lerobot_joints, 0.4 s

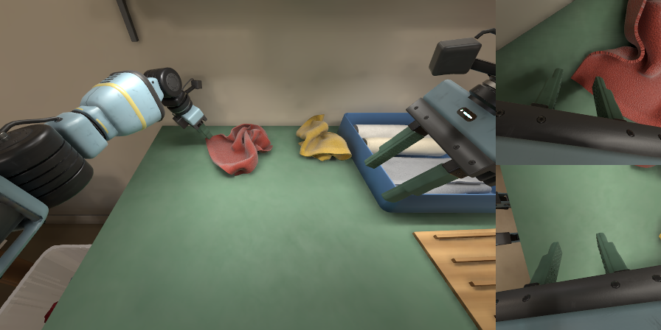R joints 143 65 -82 126 119 -81 -26, 404 -199 212, 8 42 -90, 100 -1 9, 51. L joints 119 13 -81 35 93 -70 -26, 764 153 39, 27 -31 -91, -71 -70 2, 43. Torso joints 312. Base. Head 0 45. Camera 225 0 415, 71 0 -71, 0 -100 0
{"right_j1.pos": 143.3, "right_j2.pos": 64.8, "right_j3.pos": -82.4, "right_j4.pos": 125.8, "right_j5.pos": 118.9, "right_j6.pos": -80.7, "right_j7.pos": -25.7, "right_grip.pos": 46, "left_j1.pos": 118.9, "left_j2.pos": 13.5, "left_j3.pos": -80.7, "left_j4.pos": 35.1, "left_j5.pos": 92.6, "left_j6.pos": -69.7, "left_j7.pos": -26.1, "left_grip.pos": 39, "t1.pos": 312.5, "forward.pos": 0.0, "left.pos": 0.0, "turn_left.pos": 0.0, "pan.pos": 0.0, "tilt.pos": 45.0}

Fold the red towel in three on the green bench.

{"right_j1.pos": 143.3, "right_j2.pos": 64.8, "right_j3.pos": -82.4, "right_j4.pos": 125.8, "right_j5.pos": 118.9, "right_j6.pos": -80.7, "right_j7.pos": -25.7, "right_grip.pos": 46, "left_j1.pos": 118.3, "left_j2.pos": 6.8, "left_j3.pos": -79.0, "left_j4.pos": 21.7, "left_j5.pos": 93.9, "left_j6.pos": -69.9, "left_j7.pos": -34.1, "left_grip.pos": 39, "t1.pos": 312.5, "forward.pos": 0.0, "left.pos": 0.0, "turn_left.pos": 0.0, "pan.pos": 0.0, "tilt.pos": 44.8}
